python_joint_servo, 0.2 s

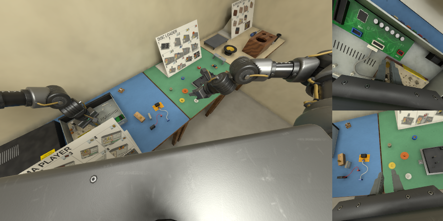R joints 79 56 -99 128 -45 -33 -69, 489 -233 175, 47 33 -82, 58 -82 0, 22. L joints 89 47 -133 102 -47 -8 -173, 447 387 37, 0 0 -100, -72 69 0, 11. Torso joints 873. Base. Camera 114 -10 701, 47 -8 -88, -17 -99 0
right.servo_j([1.379, 0.980, -1.735, 2.231, -0.782, -0.583, -1.210])
right.gripper.move(0.022)
left.servo_j([1.558, 0.821, -2.325, 1.773, -0.818, -0.147, -3.012])
left.gripper.move(0.011)
torso.move(0.873)
base.move(0.000, 0.000, 0.000)

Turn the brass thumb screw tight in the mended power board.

right.servo_j([1.378, 0.981, -1.735, 2.232, -0.781, -0.583, -1.211])
left.servo_j([1.563, 0.823, -2.325, 1.777, -0.822, -0.147, -3.010])
left.gripper.move(0.026)
